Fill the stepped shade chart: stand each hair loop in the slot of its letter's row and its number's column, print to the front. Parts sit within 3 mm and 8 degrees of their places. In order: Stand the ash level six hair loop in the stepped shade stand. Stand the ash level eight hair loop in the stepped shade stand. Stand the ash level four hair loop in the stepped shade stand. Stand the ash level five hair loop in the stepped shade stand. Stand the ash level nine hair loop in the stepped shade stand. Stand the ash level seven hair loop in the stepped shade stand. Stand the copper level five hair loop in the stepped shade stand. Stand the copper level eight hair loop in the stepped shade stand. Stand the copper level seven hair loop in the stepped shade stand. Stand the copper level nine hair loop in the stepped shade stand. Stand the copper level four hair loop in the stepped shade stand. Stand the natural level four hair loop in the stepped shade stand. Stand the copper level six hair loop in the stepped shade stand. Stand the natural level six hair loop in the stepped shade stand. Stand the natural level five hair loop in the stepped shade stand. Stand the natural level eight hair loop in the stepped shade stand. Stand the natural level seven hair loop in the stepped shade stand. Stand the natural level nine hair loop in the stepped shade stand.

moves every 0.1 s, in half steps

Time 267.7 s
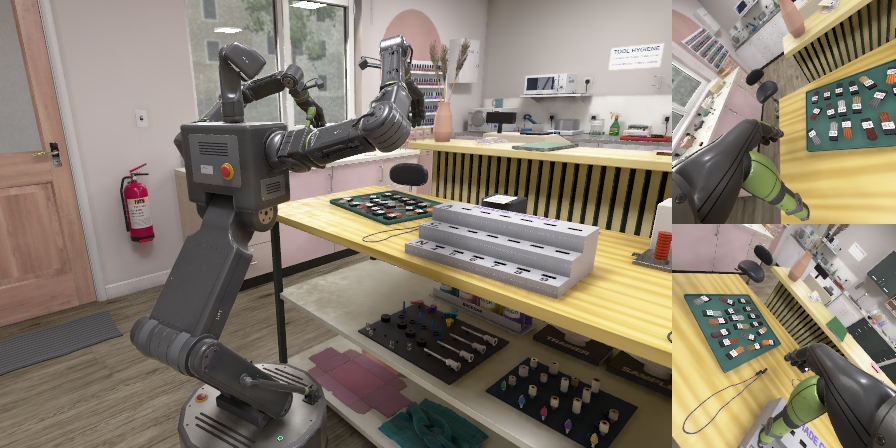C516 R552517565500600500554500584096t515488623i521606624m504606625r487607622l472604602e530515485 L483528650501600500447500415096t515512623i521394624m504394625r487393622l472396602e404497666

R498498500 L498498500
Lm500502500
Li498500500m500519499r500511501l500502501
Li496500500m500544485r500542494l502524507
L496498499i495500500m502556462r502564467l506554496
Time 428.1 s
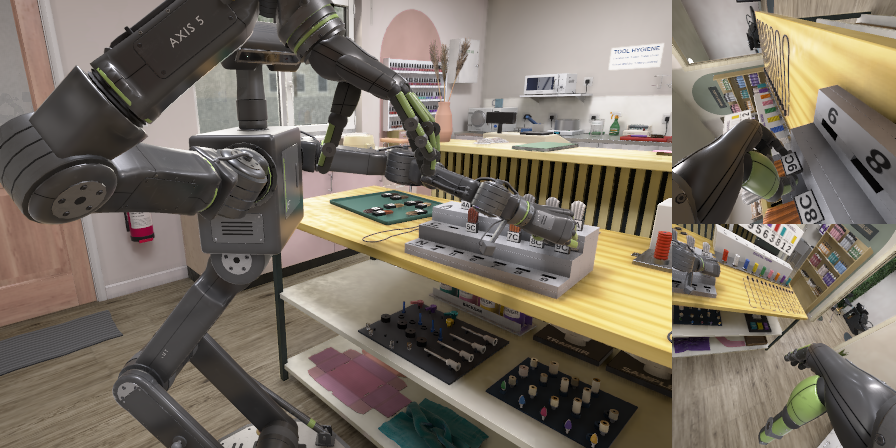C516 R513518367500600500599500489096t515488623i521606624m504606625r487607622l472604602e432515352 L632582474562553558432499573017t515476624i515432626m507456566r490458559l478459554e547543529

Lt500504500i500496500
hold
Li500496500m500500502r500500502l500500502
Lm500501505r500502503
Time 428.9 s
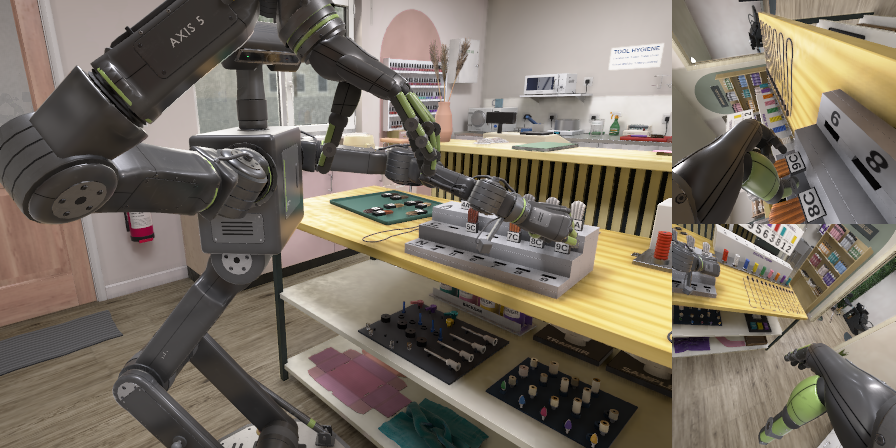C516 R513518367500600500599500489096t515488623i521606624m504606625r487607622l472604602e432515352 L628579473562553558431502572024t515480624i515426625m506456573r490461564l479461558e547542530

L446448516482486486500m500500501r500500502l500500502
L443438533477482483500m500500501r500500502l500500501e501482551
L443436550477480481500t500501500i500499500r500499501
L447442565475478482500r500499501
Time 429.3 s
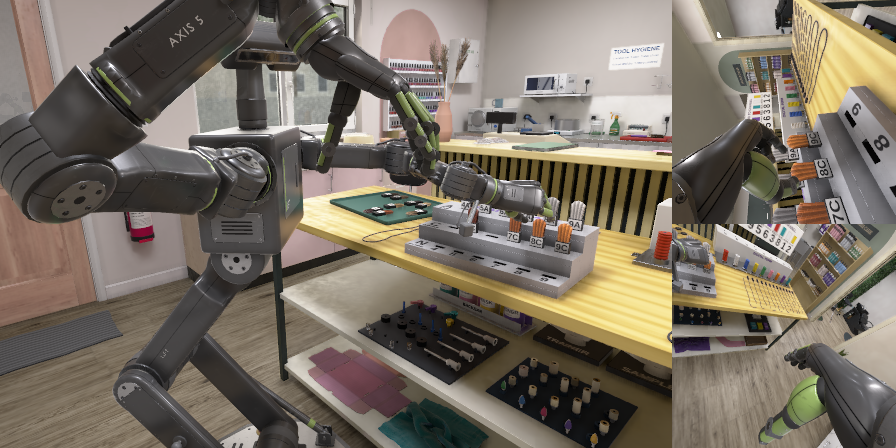C516 R513517367500600500599500489096t515488623i521606624m504606625r487607622l472604602e432515352 L616567481562554557424523561024t515480624i515426625m506457574r490460566l479461559e547539540

L452452577475478484500
L457458588475478484500
L458464593475478484500e484496572
L461468597474476486500
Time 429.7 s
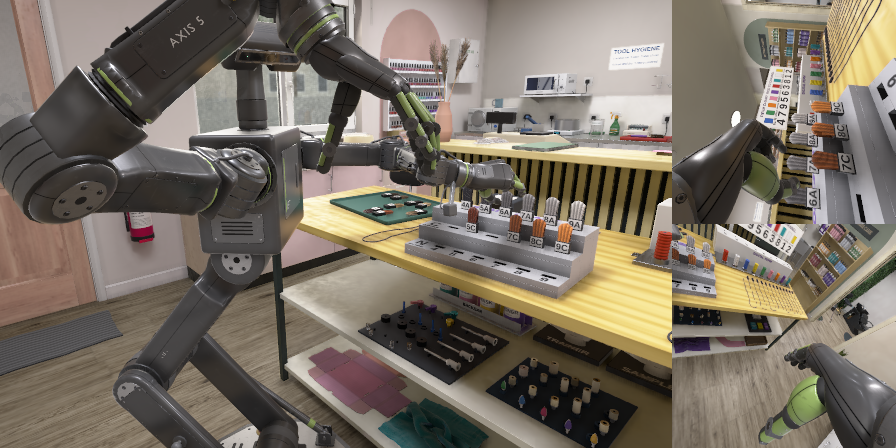C516 R513518367500600500599500489096t515488623i521606624m504606625r487607622l472604602e432515352 L606558499560558555420543542025t515481624i515425625m506456574r490460566l479461559e544539557

L463470598474476486500
L464472602474476486500
L465474604476476488500
L467474606476476488500e460498570
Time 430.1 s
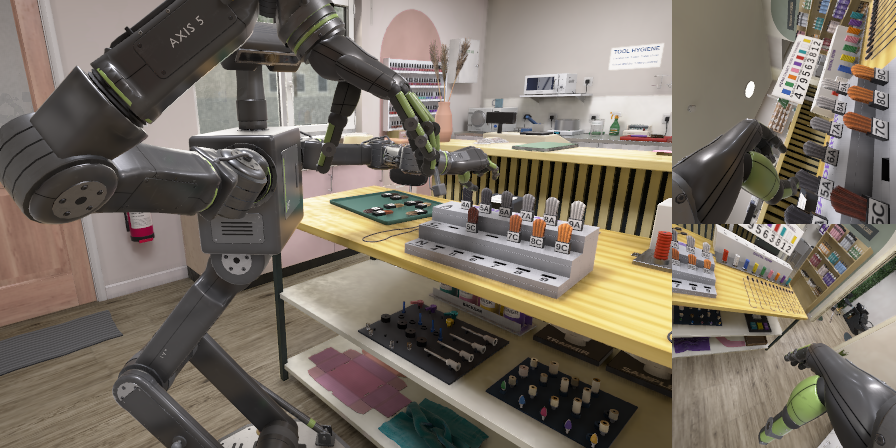C516 R513517367500600500599500489096t515488623i521606624m504606625r487607622l472604602e432515352 L599553518557562554420556521025t515481624i515425625m506456574r490460566l479461559e537541573

L467476606474474488500e457496567
L467476606474474488500e452500564
L469480603476476488500e445500568
L469482603476476488500e442496563
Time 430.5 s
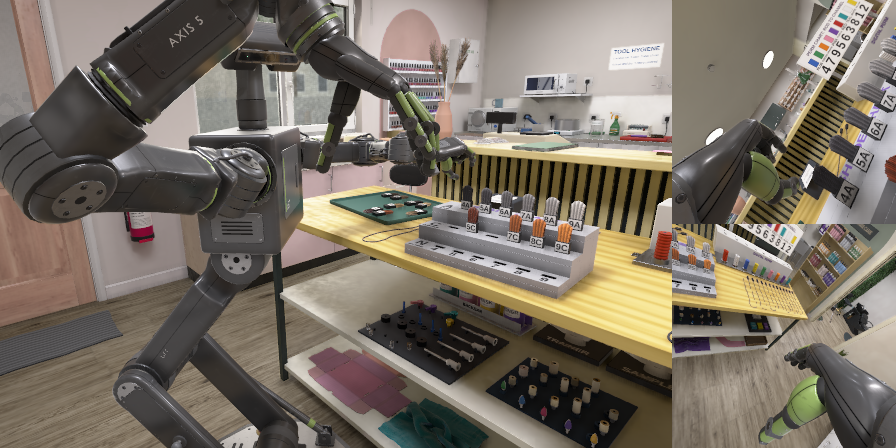C516 R513517367500600500599500489096t515488623i521606624m504606625r487607622l472604602e432515352 L592548540554566552424565495025t515481624i515425625m506456574r490460566l479461559e526540588

L467484604476474488500e437498562
L465486604477474490500e434494556
L462490603475474490500e429494553
L462494601474474488500e424490549
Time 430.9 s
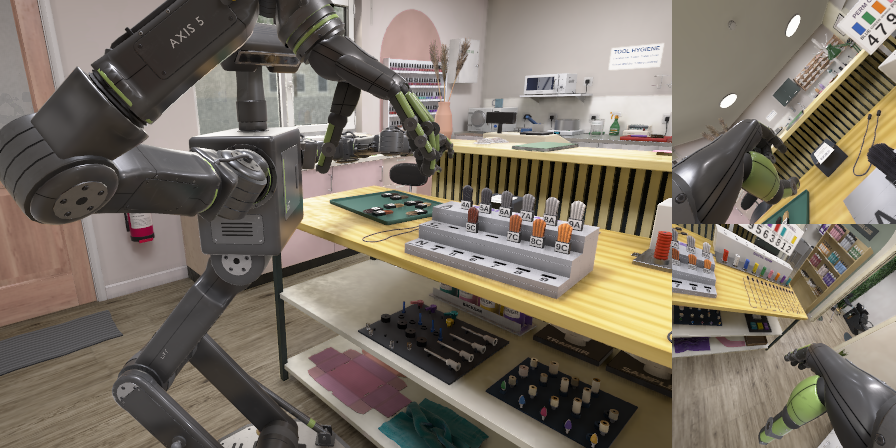C516 R513517367500600500599500489096t515488623i521606624m504606625r487607622l472604602e432515352 L584546563551571548434568469025t515481624i515425625m506456574r490460566l479461559e511539601

L461498599476474488500
L460502595477474490500
L458508592477474491500
L457510590477472490500
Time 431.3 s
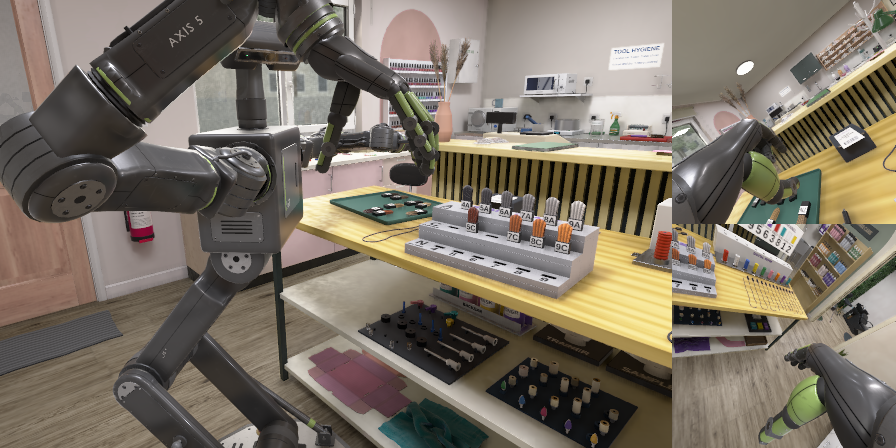C516 R513517367500600500599500489096t515488623i521606624m504606625r487607622l472604602e432515352 L575547584548576545448565445025t515481624i515425625m506456574r490460566l479461559e493536609

L456516586477472490500
L455522582479474489500
L454526576479474489500
L454532570477472490500e434486509
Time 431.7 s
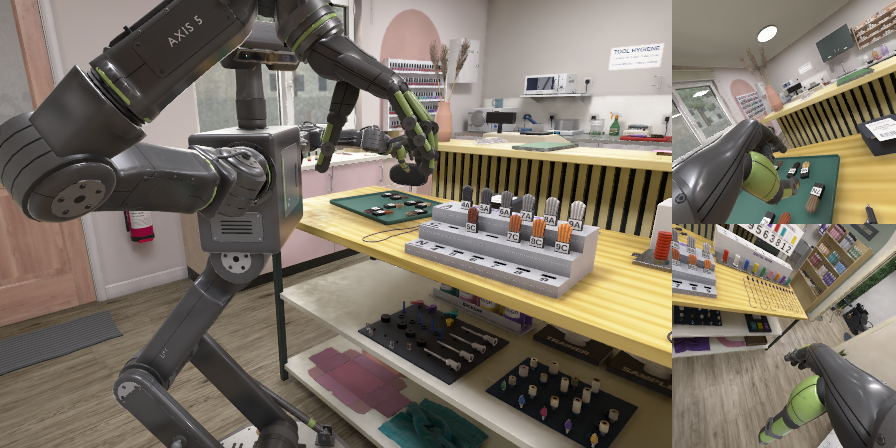C516 R513517367500600500599500489096t515488623i521606624m504606625r487607622l472604602e432515352 L563552604546579540470557423025t515481624i515425625m506456574r490460566l479461559e475531613

L455536565477472490500
L454536563479472489500
L456538561479472491500
L457540559479472491500
